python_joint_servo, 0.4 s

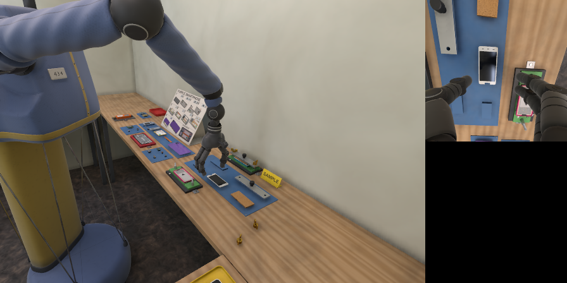R joints 105 8 -127 93 -55 14 -51, 768 43 881, -1 0 -100, -70 -71 1, 91, tips 0 -62 177, 15 51 178, -15 52 178. Torso joints 739. Base. Camera 906 -870 1422, -14 90 -41, 98 17 5
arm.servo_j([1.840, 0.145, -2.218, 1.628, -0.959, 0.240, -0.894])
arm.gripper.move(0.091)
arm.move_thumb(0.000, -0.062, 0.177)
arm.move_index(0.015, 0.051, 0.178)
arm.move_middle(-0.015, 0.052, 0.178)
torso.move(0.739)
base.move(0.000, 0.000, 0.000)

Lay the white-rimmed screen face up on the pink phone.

arm.servo_j([1.791, 0.129, -2.213, 1.536, -0.970, 0.237, -0.952])
arm.gripper.move(0.063)
arm.move_thumb(0.000, -0.048, 0.176)
arm.move_index(0.015, 0.038, 0.166)
arm.move_middle(-0.015, 0.038, 0.166)
